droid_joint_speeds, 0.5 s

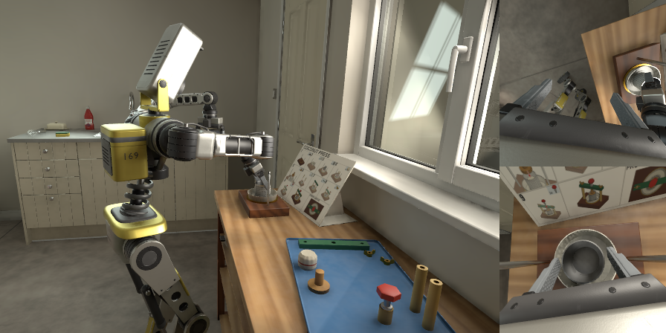R joints 83 2 -99 75 55 -80 -87, 545 28 110, 49 -12 -86, -24 -97 0, 86. L joints 119 59 -103 113 108 -95 89, 388 251 281, 0 0 -100, 59 -81 0, 110. Torso joints 425. Base. Camera -327 -1094 546, 56 79 -24, 82 -57 3

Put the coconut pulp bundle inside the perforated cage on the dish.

[0.28, 0.14, 0.26, 0.22, 0.25, -0.32, -0.07, 0.21, 0.00, 0.00, 0.00, 0.00, 0.00, 0.00, 0.00, 0.00, 0.000, 0.000, 0.000, 0.000]
